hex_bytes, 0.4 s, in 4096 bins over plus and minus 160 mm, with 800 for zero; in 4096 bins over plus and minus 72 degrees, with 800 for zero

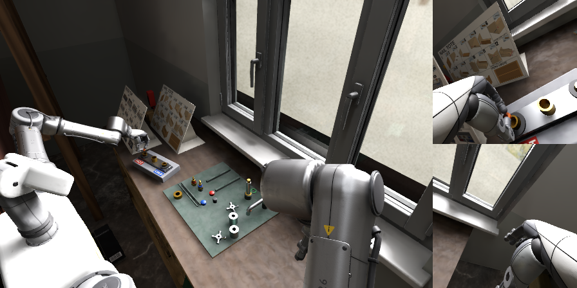R 193 466 308, 0 100 1, 96 0 27, 104, tips 9 -10 133, 25 112 135, 7 113 135, -11 113 131. L -444 810 1142, 0 100 -1, -51 0 -86, 1, tips 18 -38 122, 18 -64 125, 7 -48 73, -11 -45 64. Base. Camera 1690, -3 57 82, 100 5 0

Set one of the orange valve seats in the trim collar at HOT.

8008008008008008000008008008008008008008008008008008008007EE80990E80D7FE800FFF800800800800800800800800800800800800800800800
